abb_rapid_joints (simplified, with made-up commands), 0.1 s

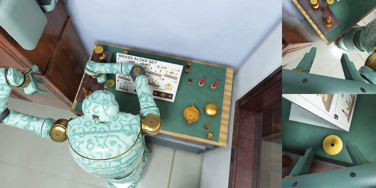R joints 108 -5 -97 77 -140 129 117, 517 23 80, 5 -34 -94, -99 -13 0, 75. L joints 145 73 -66 114 -112 158 -71, 342 312 410, 13 -29 -95, -92 -39 -1, 58. Torso joints 164. Base. Camera -115 -197 1444, 35 0 -94, -6 -100 -2
T_ROB_R: MoveAbsJ [107.8,-5.1,-96.8,76.6,-140.1,128.8,117.3], v10, fine, tool0;
T_ROB_R: g_MoveTo 74.8;
T_ROB_L: MoveAbsJ [144.8,73.1,-65.9,114.4,-111.9,158.1,-71.4], v10, fine, tool0;
T_ROB_L: g_MoveTo 57.6;
Set_torso [164.0];
Set_base [0.0,0.0,0.0];

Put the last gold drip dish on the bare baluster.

T_ROB_R: MoveAbsJ [106.3,-4.6,-96.6,77.1,-140.6,129.5,121.1], v80, fine, tool0;
